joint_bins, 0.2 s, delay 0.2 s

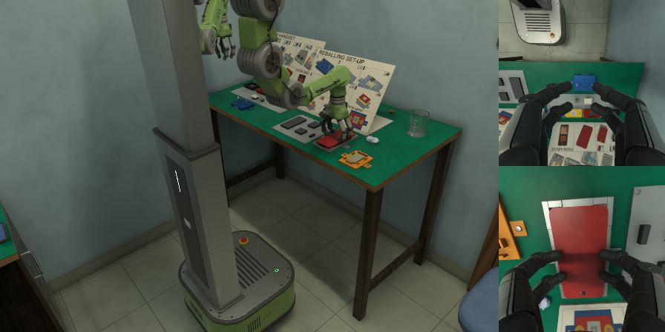R joints -7 -2 27 65 146 107 64, 478 -146 830, 1 0 -100, 2 100 0, 52, tips 18 -36 139, 18 31 139, -18 34 139, -18 -31 139. L joints 41 -33 91 60 106 164 -25, 349 430 1086, 1 -1 -100, 1 100 -1, 29, tips 18 23 146, 18 -23 146, -18 -22 146, -18 23 146. Torso joints 840. Base. Camera -580 -1045 1585, 47 69 -54, 79 -60 -8

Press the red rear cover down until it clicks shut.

128 125 130 131 127 131 127 176 128 130 127 128 124 126 128 123 126 128 125 127 129 127 128 129 128 128 128 60 128 128 128 128 128 128 128 128 128 128 128 128 128 128 128 128
